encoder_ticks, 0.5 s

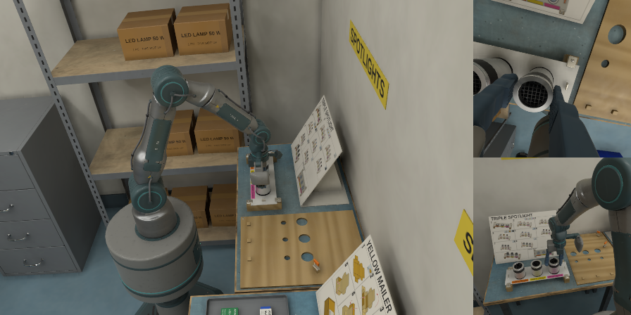R joints -15 17 122 0 42 -158, 448 110 92, -1 0 -100, -14 -99 0, 59. Torso joints 101. Base. Camera 389 -1159 1183, -2 80 -60, 99 -5 -10
1881,2239,3434,2052,2525,255,59,101,0,0,2048

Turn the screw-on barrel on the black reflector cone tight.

1863,2221,3463,2057,2511,698,49,101,0,0,2048
